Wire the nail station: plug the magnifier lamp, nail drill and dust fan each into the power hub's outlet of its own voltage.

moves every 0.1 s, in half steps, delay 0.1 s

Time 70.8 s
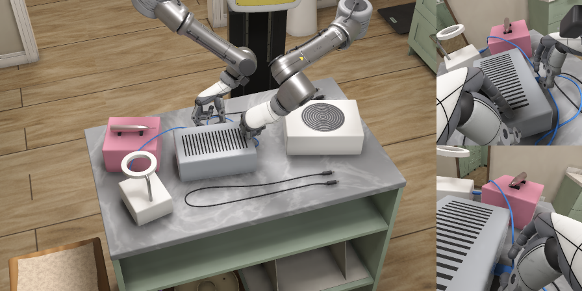C544 R483817607500591458400496492012t516531622i518571624m507547580r489543571e445721645 L517808589496594534596494527010t516466634i515426637m507453581r489457572e591749648

R500426506 L502444498i501505499
R500442504 L504450500i501508498
R502464502 L504468500i501507498
hold
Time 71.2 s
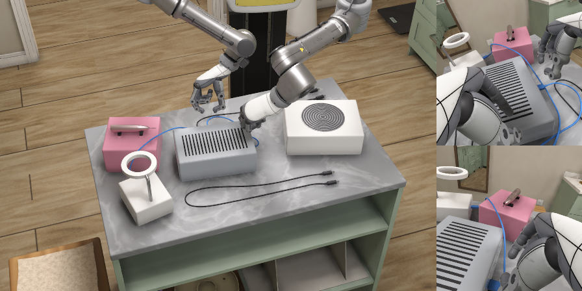C544 R483805608500591458400496492012t516531622i518571624m507547580r489543571e442714647 L516799588497594534596494527009t516466634i516429637m507453580r489457572e591743648

R502496502 L502496502
hold
hold
hold
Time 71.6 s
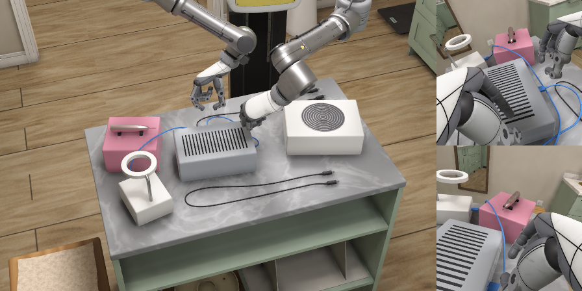C544 R483803608500591458400496492012t516531622i518571624m507547580r489543571e442713648 L516798587497594534596494527007t516466634i516432635m507453580r489457572e590743648

R502498502
hold
hold
R502498504
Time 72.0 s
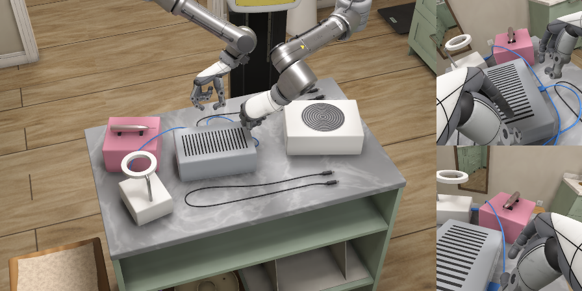C544 R483803608500591458400496492012t516531622i518571624m507547580r489543571e442713648 L517798587497594534596494527007t516466634i516432635m507453580r489457572e590743648

hold
hold
R511500507500494500500t500501500i500499500 L502494504496502502500
R521502514502488500500i500498500 L504490502491502507500
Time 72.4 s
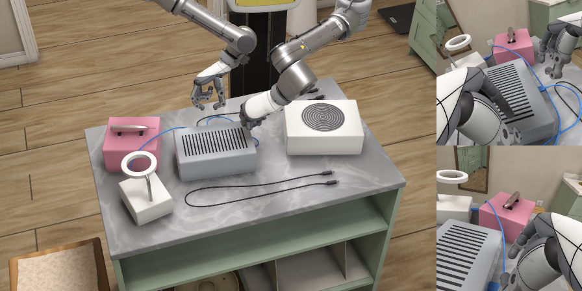C544 R484803609500591458400496491012t516531622i518571624m507547580r489543571e442713648 L516798587496594534596494527007t516466634i516432635m507453580r489457572e591743648

R534504525502478500500t501506499i501494498m500500499r500500499e518492497 L506484502481502512500
R547506532502470500500t500501500i500498500m500501500r500500501e524494494 L508480501475504514500
R555506538502464502500t500503499i500497499r500500501 L508478503471506518500
R557508539504462502500t500508497i501492497m500500498r500500498 L506476502470506521500
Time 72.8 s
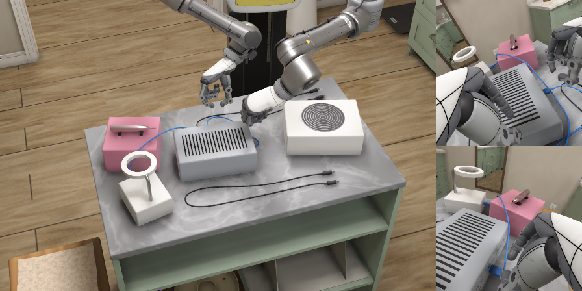C544 R491805613507591460403496475007t517534622i518568623m507547580r489543571e445711647 L517795586490597521597505525007t516466634i516432635m507453580r489457572e599743648

R557510539504460502500t500502500i500499500m500500501r500500499 L508478499468504523500
R555508540504460500500t500505499i501496499m500500499r500500498 L508478499468504523500e559518513
R557508539504460500500t499495502i499504502m500500502r500500502 L506478502470506523500e551520514
R557508539502462502500 L506478502470506523500
